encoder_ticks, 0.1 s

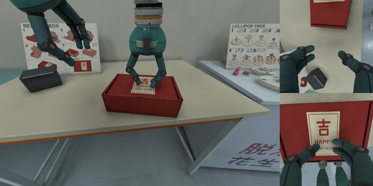R joints 113 35 -105 95 -82 61 -4, 467 -19 100, 11 -1 -99, -10 -99 0, 30, tips 0 -24 146, 12 23 146, -12 23 147. L joints 80 65 -57 124 -107 87 -110, 460 167 193, 37 -5 -93, -92 9 -37, 55, tips 0 36 146, 12 -35 147, -12 -35 147. Torso joints 473. Base. Head 0 35. Camera 196 0 242, 82 0 -57, 0 -100 0
3336,2447,850,3133,1117,2737,1999,30,0,-24,146,12,23,146,-12,23,147,2960,2793,1397,3461,827,3039,793,55,0,36,146,12,-35,147,-12,-35,147,473,0,0,2048,2048,2446

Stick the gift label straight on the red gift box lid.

3339,2442,835,3163,1104,2718,2034,30,0,-25,146,12,23,147,-12,23,146,2957,2791,1395,3458,825,3037,791,55,0,36,146,12,-36,147,-12,-35,147,474,0,0,2048,2047,2445
